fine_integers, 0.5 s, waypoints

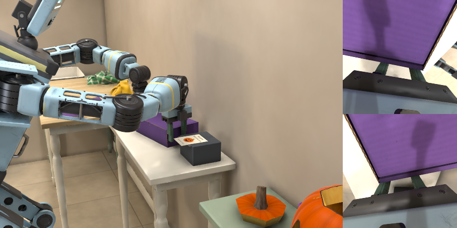R 629 -172 41, 0 0 -100, 97 24 1, 50. L 570 81 38, 1 0 -100, -97 -24 -1, 49. Base. Camera 88 -1473 584, 35 88 -30, 93 -38 -2
62935,-17233,4108,19407,24663,59,5013,57003,8111,3801,-24736,19301,-100,4901,0,0,0

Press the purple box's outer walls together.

55572,-16200,4011,21733,22760,61,5016,54706,9001,3799,-22684,21650,-71,4905,20,-3,1
